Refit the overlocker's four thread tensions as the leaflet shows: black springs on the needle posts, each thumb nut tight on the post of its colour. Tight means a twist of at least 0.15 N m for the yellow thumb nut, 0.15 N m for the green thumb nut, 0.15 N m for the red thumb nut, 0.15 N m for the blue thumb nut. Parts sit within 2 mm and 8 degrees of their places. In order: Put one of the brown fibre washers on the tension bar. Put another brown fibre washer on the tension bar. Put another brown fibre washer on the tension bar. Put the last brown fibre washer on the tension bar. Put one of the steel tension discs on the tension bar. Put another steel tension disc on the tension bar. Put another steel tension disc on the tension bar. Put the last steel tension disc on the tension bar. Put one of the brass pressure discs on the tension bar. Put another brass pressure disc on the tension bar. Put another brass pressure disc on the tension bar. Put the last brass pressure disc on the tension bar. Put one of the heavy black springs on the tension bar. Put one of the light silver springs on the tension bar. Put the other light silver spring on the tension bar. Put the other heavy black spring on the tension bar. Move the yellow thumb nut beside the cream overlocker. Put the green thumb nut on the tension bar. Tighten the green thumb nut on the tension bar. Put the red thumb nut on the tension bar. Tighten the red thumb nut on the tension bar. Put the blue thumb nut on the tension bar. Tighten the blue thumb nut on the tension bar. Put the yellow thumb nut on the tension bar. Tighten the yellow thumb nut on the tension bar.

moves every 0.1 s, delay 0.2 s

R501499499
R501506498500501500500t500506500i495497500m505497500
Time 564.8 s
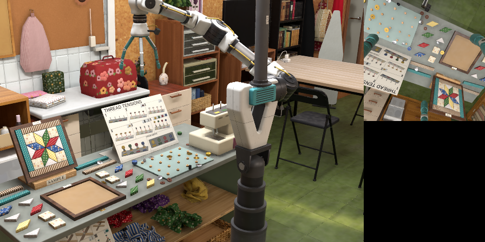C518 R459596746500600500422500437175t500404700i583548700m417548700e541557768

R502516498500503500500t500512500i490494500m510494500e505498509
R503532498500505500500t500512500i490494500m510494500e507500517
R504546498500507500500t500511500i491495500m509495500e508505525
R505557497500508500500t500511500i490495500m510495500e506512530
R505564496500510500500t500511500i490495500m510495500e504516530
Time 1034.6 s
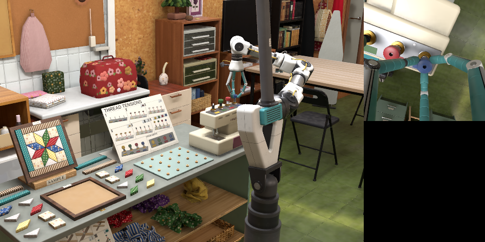C518 R578658865500600500585500552021t500484699i515508699m485509698e660615837

hold
hold
hold
R501500498500499500500t500510497i487495496m511492496
R501500498500495500500t500503499i495498499m504497499
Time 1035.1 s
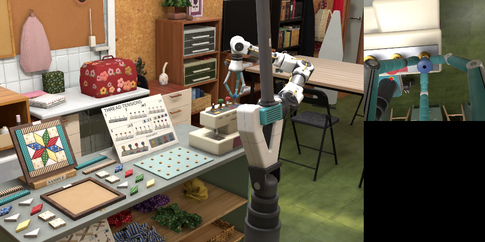C518 R578658865500600500598500521021t500484699i515508699m485508698e660615837

R501501499500475500500t500499500i501500500m499500500
R500501499500453499500t500499500i501501500m499501500
R500501498500436499500t500499500i502501500m499502500e499503501
R500500498500429500500t500498500i502501500m499502500
R500498498500428500500t500497500i502501500m498502500
R500498498500428500500m499501500e501502500
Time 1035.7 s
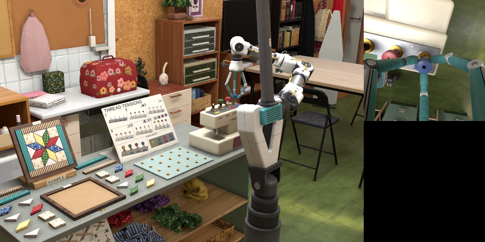C518 R578659865500600500576500565026t500481699i517510699m483510699e660616837

R500498498500427500500t500498500i501501500m499500500
R500498498500427500500i501501500m499500500
R500498498500427500500t500499500i501501500
R500499499500427500500t500499500i501501500e500504501
R500499499500427500500m499501500
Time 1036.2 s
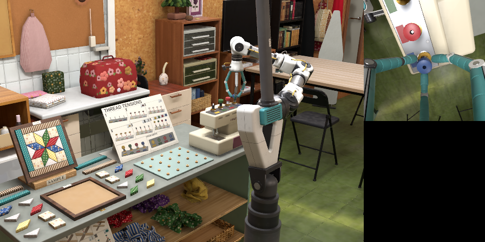C518 R578658865500600500483500598032t500478699i519511699m481511699e660617838

R500498498500427500500
R500498498500427500500
R500499498500427500500e501502500
R500499499500427500500
R500499498500428500500
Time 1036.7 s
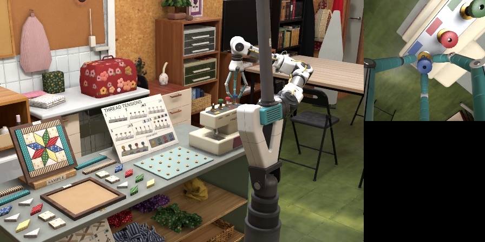C518 R578658865500600500406500535034t500477699i520512699m480512699e659618838

R500499498500428500500
R500499499501427500500
R500498499501427500500e501503500
R500498498501427500500
R500498498500427500500
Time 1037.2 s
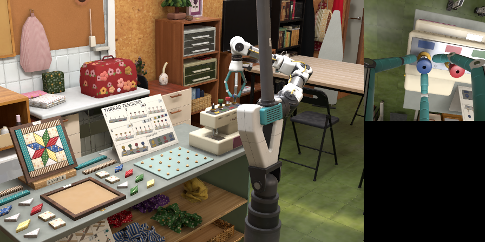C518 R578658865500600500416500446034t500477699i520512699m480512699e659619838

R500498498500427500500
R500499499500427500500e500501500
R500499498500427500500
R500499498500427500500
R500498498500427500500
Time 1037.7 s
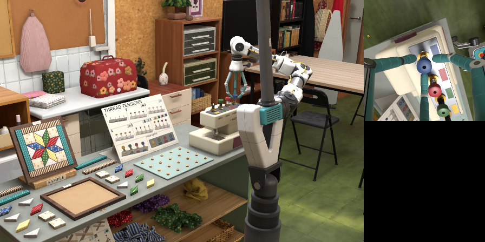C518 R578658865500600500503500400034t500477699i520512699m480512699e659620839

R500499499501427500500
R500498499501431500500e501503500
R500499498500450500500
hold
hold
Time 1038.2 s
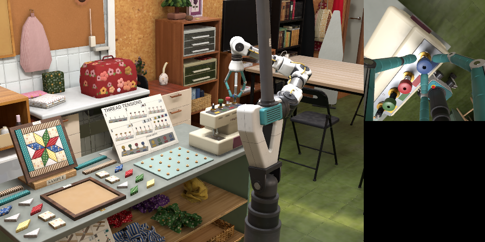C518 R578658865500600500591500459034t500477699i520512699m480512699e658620839

hold
hold
hold
R500497498t500505500i496498500m503498500
R499496499
Rt500505500i496498500
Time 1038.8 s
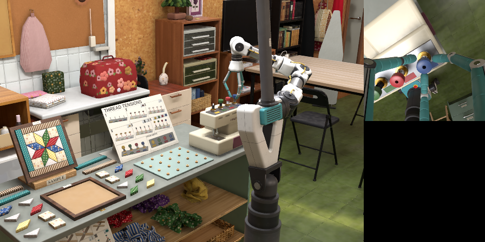C518 R578658865500600500596500473034t500477699i520512699m480512699e658620839

R499496499t500505500i497498500m503498500
R500497498500501500500t500505500i497497500
R500497498501505500500t500500499i501500500m503498501
R500498498501524500500t500504498i495497498m504498499
R500498498501546500500t500510496i488493495m510494496
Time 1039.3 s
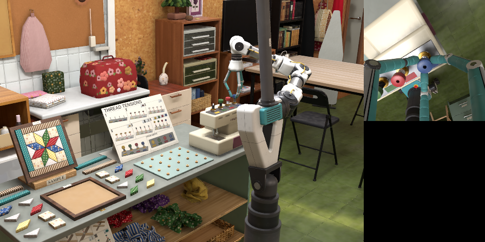C518 R578658865500600500596500473024t500483700i516510700m483510699e658620839

R500499498500563500500t500513496i484491494m514491494e503498498
R500499498500570500500t500510497i487494496m510492496
R501498498500572500500
R500498498500573500500i487494496m510492496
R500498498500573500500t500512497i485493495m512491495
